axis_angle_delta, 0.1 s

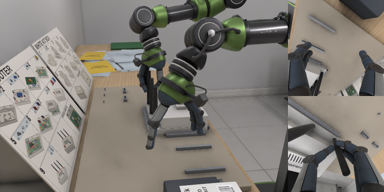R 527 -81 101, 10 -12 -99, 64 -75 16, 4, tips 0 -11 144, 12 9 146, -12 10 146. L 511 257 108, 0 0 -100, 91 42 0, 122, tips 0 70 145, 12 -69 146, -12 -69 146. Base. Camera 643 804 435, -10 -92 -38, -99 11 -1

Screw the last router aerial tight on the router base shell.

right position: 0.1 0.0 0.0; rotation: 0.01 -0.02 -1.00 17.5; gripper: 0.0; thumb: 0.0 1.5 -0.7; index: 0.0 -1.2 -0.5; middle: 0.0 -1.4 -0.6
left position: 0.0 0.0 0.0; gripper: 12.2; thumb: 0.0 0.0 0.0; index: 0.0 0.0 0.1; middle: 0.0 0.0 0.0
base: 0.0 0.0 0.0
